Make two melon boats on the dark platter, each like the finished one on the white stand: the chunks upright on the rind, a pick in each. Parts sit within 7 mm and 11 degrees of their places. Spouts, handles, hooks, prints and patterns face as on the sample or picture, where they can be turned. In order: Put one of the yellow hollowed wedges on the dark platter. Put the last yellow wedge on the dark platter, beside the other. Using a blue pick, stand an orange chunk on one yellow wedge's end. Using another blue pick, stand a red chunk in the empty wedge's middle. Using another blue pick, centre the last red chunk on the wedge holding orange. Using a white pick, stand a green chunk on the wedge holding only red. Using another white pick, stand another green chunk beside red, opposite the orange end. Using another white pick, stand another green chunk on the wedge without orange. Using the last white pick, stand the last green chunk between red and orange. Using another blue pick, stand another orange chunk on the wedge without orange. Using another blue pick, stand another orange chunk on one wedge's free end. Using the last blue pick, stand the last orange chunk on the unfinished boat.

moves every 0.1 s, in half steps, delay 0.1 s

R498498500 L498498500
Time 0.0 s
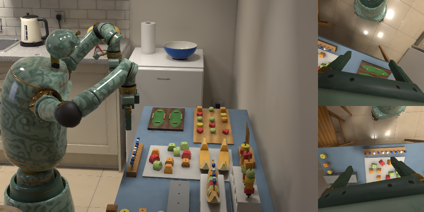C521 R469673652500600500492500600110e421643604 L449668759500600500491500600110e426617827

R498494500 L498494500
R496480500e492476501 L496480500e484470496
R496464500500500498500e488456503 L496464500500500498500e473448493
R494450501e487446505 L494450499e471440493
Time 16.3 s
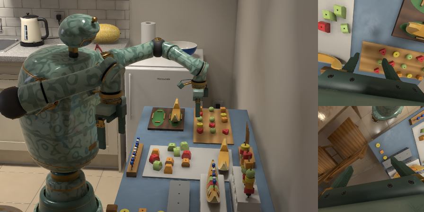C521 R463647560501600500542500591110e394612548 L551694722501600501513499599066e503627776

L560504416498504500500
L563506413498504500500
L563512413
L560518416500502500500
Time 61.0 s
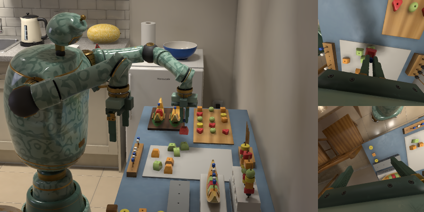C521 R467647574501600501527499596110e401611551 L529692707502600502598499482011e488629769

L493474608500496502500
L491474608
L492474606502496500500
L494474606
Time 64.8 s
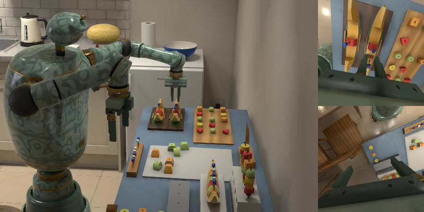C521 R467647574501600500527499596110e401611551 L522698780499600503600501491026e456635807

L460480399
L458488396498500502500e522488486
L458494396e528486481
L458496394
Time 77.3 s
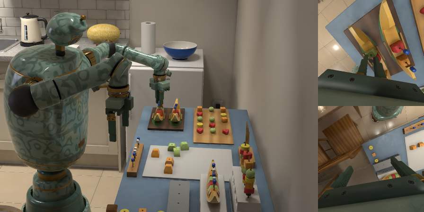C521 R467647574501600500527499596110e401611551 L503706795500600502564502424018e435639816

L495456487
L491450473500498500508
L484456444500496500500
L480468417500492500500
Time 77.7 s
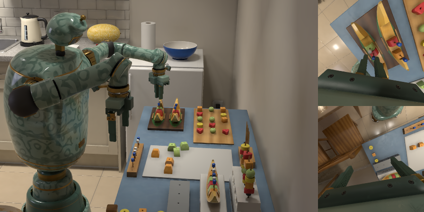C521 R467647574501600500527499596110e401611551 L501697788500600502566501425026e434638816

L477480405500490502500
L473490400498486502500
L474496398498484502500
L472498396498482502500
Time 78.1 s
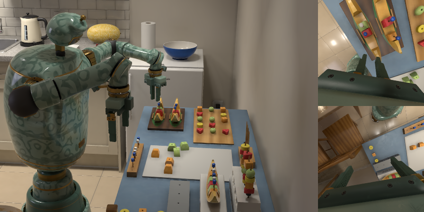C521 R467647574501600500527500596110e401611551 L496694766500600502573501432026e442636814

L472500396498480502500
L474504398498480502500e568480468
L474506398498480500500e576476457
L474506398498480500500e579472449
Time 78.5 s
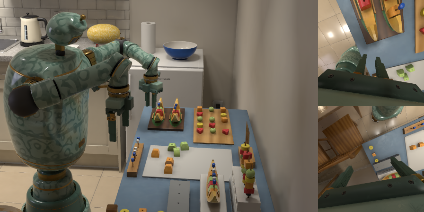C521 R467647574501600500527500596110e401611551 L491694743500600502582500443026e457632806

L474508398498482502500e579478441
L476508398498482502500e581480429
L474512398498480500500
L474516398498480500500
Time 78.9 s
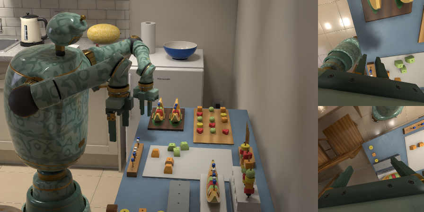C521 R467647574501600500526500596110e401611551 L485697721500600501590500456026e475628791

L478520399498482502500
L477524401498484502500
L478532413498488500500
L483538425498490500500
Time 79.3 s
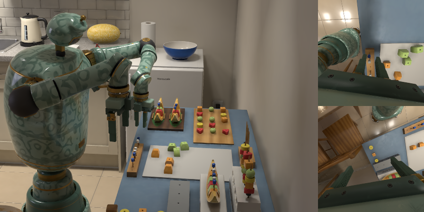C521 R467647574501600500526500596110e401611551 L481701702500600501594500466026e486627774

L489536452498492500500
L495532475
L499518492
hold
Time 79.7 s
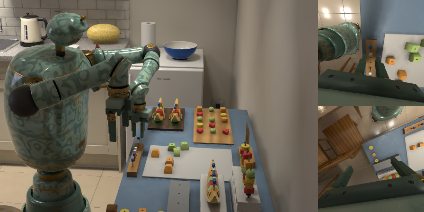C521 R467647574501600500526499596110e401611551 L479709693500600500595500470026e491632761

hold
L502508502500498500500
L502516504
L502522504
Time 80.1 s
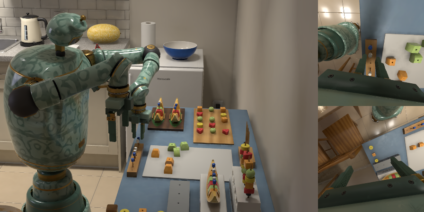C521 R467647574501600500527499596110e401611551 L479711693500600500596500471026e491633761

L500524502498500500500
L500520500
L500514500
hold
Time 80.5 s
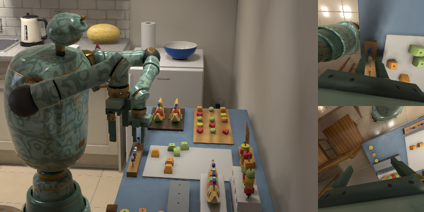C521 R467647574501600500527499596110e401611551 L479715693500600500596500471026e491636761

hold
L498498500500500500483
hold
hold
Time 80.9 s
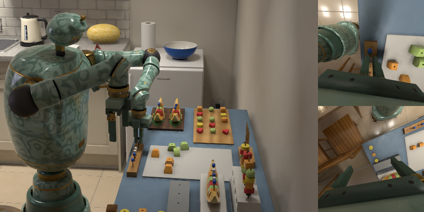C521 R467647574501600500527499596110e401611551 L479715693500600500596500471011e491636761

L500500500
hold
hold
L500486502
L500470502
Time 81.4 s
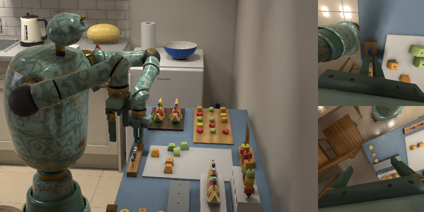C521 R467647574501600500526499596110e401611551 L479715693500600500596500471011e491636761

L504454502
L512444503
L536444506498502500500
L561450509
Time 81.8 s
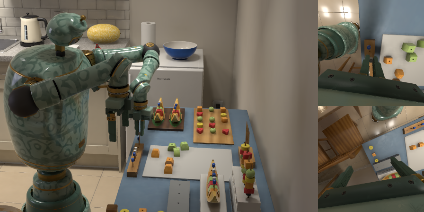C521 R467647574501600500526499596110e401611551 L483703694500600499596499470011e490628765

L581464512496504500500
L593476511494504497500
L599488514494504497500
L599494514494506497500
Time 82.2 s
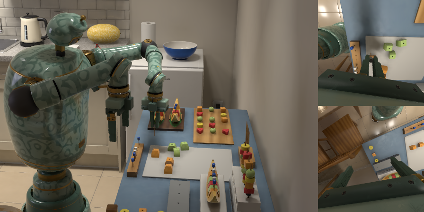C521 R467647574501600500526499596110e401611551 L503697697500600495595498468011e488628769

L601500514494506497500
L599506512495504495500
L590514509495504495500
L576522507494504497500
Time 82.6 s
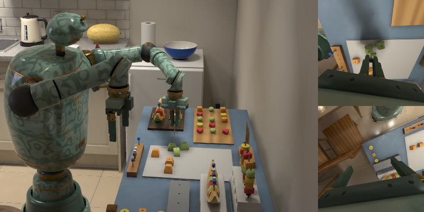C521 R467647574501600500526499596110e401611551 L524698700501600491593496464011e489633768

L550526504496502498500
L524526499
L508516499
hold
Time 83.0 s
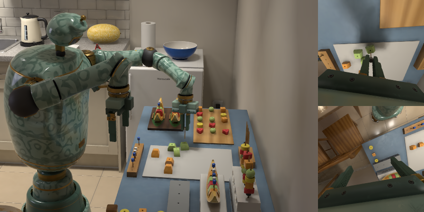C521 R467647574501600500526499596110e401611551 L531703701501599490593495463011e490636766

hold
hold
hold
L496506500498500498500
L494514499496502498500
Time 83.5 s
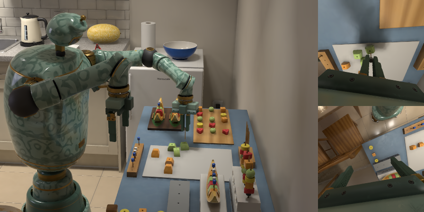C521 R467647574501600500527499596110e401611551 L531703701502599490593494463011e490637766

L496520500
L498522498
L498522496
L498524498
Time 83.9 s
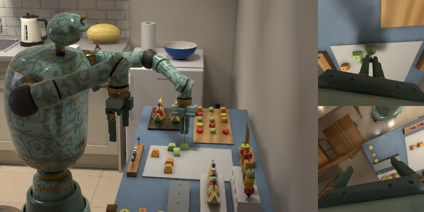C521 R467647574501600500526499596110e401611551 L530708700503599488592493463011e490640766

L500522498
L500520498e501504494
hold
hold
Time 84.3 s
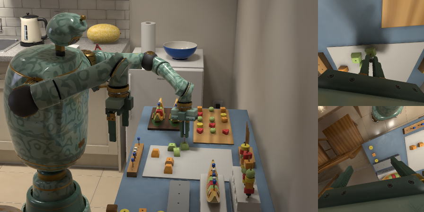C521 R467647574501600500527499596110e401611551 L530712700503599488592493463011e490641765

hold
hold
L500488504
L499472512
L498456538
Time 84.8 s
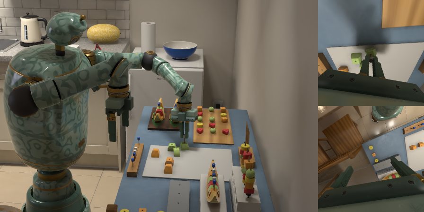C521 R467647574501600500527499596110e401611551 L530711700503599488592493463011e490640765

L494450568500502500500
L493452590502504500500
L492456600504506500500
L494460606504508500500
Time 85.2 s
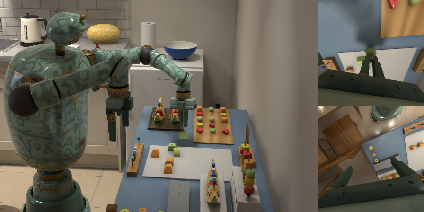C521 R467647574501600500526499596110e401611551 L529700716503599489592493461011e482635781

L493464608506510501500
L494466606506510501500
L494466606506508501500
L493468608506508501500
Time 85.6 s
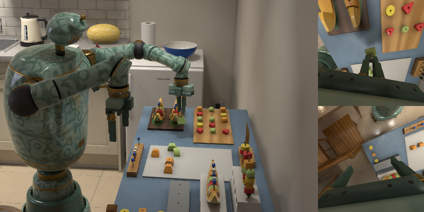C521 R467647574501600500527499596110e401611551 L528693736502600492589494455011e475633791

L493470610506510501500
L493472610506510501500
L493474612506508501500
L493478612506508501500
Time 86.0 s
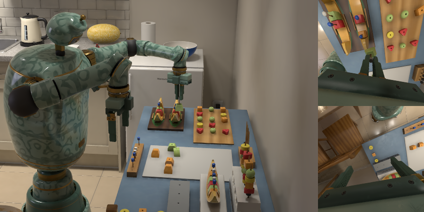C521 R467647574501600500527499596110e401611551 L526686763501600496586497448011e462633803

L495484610506508501500
L496498602506506501500
L495510590504506500500
L497520560
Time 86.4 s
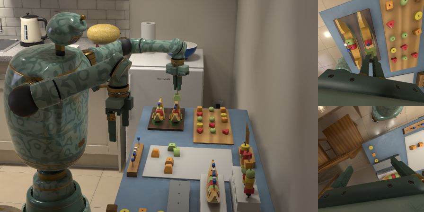C521 R467647574501600500527499596110e401611551 L525684786500600499583499444011e454634808

L498526530502502500500
L499518512
hold
L498500500
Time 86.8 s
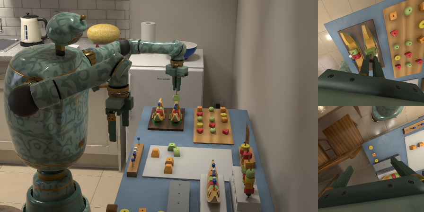C521 R467647574501600500527499596110e401611551 L525688793500600500582500442011e453635808

hold
hold
hold
L500512500498500500500
L500524500496500502500
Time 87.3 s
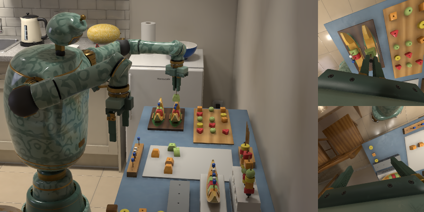C521 R467647574501600500526499596110e401611551 L524689793500600500582500442011e453635808

L500534500
L500540500
L500542500
L498542500
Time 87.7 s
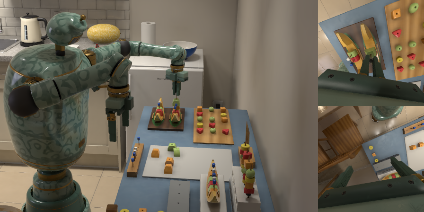C521 R467647574501600500526499596110e401611551 L525697793499600498582500442011e454637808

L498542500e506500499
L500540500
L500526500
L498514500500500500507
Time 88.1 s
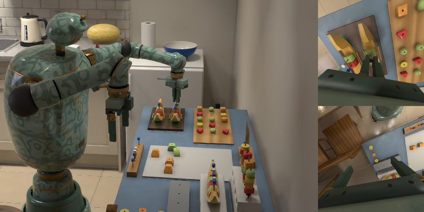C521 R467647574501600500526499596110e401611551 L525706793499600498582500442011e455637807

hold
hold
hold
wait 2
L500484500
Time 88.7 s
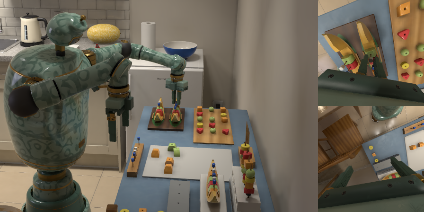C521 R467647574501600500526499596110e401611551 L525707793499600498582500442018e455637807

L498468498
L494456485
L486452468500498500508
L475458441498496500500
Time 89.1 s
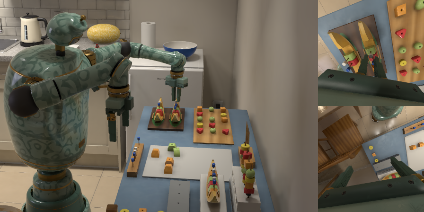C521 R467647574501600500527499596110e401611551 L524700790500600498582499442018e453636808

L465470417498496502500
L461480407498494502500
L459488401498492502500
L458494398498488502500
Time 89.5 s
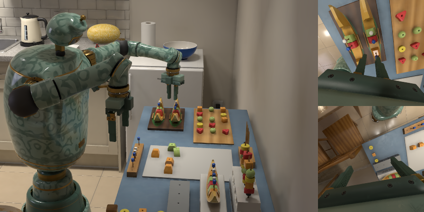C521 R467647574501600500527499596110e401611551 L517694772500600497584498446026e453635808

L458496396496486504500
L458498398494486503500
L458502398496486504500e535488478
L458502398496486504500
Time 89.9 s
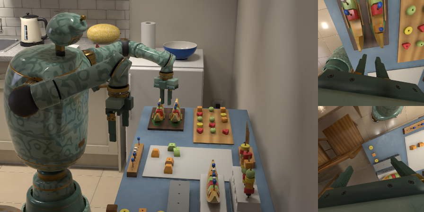C521 R467647574501600500527499596110e401611551 L509693753500600495589498454026e457635806

L458502398496484504500
L458504398496484504500
L460504399494484501500
L460506399494486501500
